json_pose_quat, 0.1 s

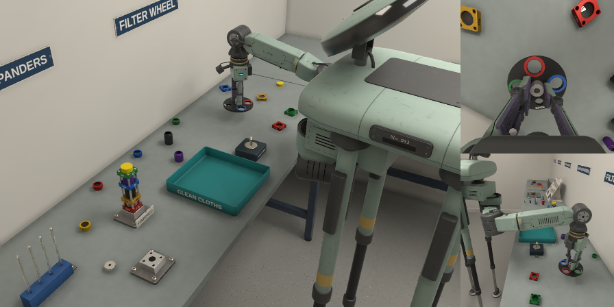R 730 -320 85, 1 -1 -100, -72 69 -1, 23. Base. Camera -209 978 899, 50 -66 -55, -80 -60 0
{"arm": {"position": [0.730, -0.320, 0.085], "rotation": [0.003, -0.392, 0.920, -0.007], "gripper": 0.023}, "base": [0.000, 0.000, 0.000]}

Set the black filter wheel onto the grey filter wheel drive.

{"arm": {"position": [0.717, -0.311, 0.102], "rotation": [0.005, -0.531, 0.847, -0.010], "gripper": 0.014}}
